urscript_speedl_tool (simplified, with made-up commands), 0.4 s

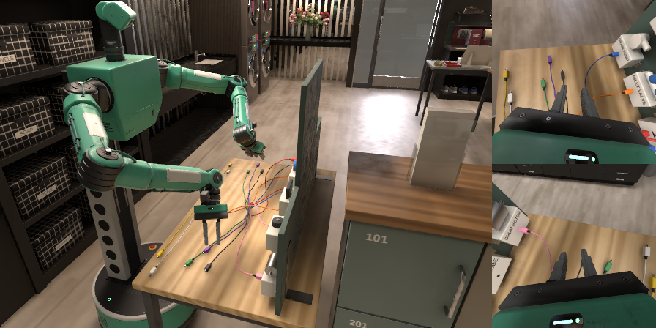R -118 715 858, 6 77 -63, -99 -1 -11, 28. L 60 687 1464, 38 76 53, 82 -1 -57, 28. Base. Camera 1649, 0 45 89, 100 1 0

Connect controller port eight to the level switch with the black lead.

right: speedl(in_tool([-0.077, 0.021, 0.034, -0.38, 0.01, 0.45]), a=5)
right: rq_move(191)
left: speedl(in_tool([0.009, -0.057, 0.180, 0.35, -0.01, -0.41]), a=5)
left: rq_move(190)
set_base([0.000, 0.000, 0.000])
